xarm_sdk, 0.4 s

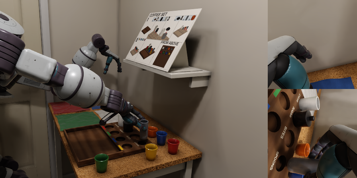R 533 -707 115, 58 -48 -66, 64 77 0, 36, tips 22 29 153, 30 85 155, 5 86 154. L 839 -112 264, 0 0 -100, -100 0 0, 119, tips 21 13 152, 30 -130 154, 6 -130 154. Base. Camera -231 -1388 570, 69 68 -26, 71 -71 4
right.set_servo_cartesian([533.0, -706.8, 114.8, 179.7, 48.4, 139.9])
right.set_gripper_position(255)
right.move_thumb(21.6, 29.2, 153.3)
right.move_index(30.0, 84.9, 154.6)
right.move_middle(5.4, 85.8, 154.1)
left.set_servo_cartesian([838.9, -112.3, 263.7, 180.0, 0.0, -90.0])
left.set_gripper_position(850)
left.move_thumb(21.4, 13.5, 151.9)
left.move_index(29.9, -129.6, 153.6)
left.move_middle(5.8, -130.1, 154.5)
base.move(0.0, 0.0, 0.0)

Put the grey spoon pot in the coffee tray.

right.set_servo_cartesian([524.9, -708.8, 96.9, 179.9, 48.2, 140.1])
right.set_gripper_position(149)
right.move_thumb(22.6, 43.2, 149.9)
right.move_index(29.7, 75.8, 152.6)
right.move_middle(5.6, 80.8, 152.5)
left.set_servo_cartesian([839.2, -112.2, 263.5, 180.0, 0.0, -90.0])
base.move(0.0, 0.1, 0.0)
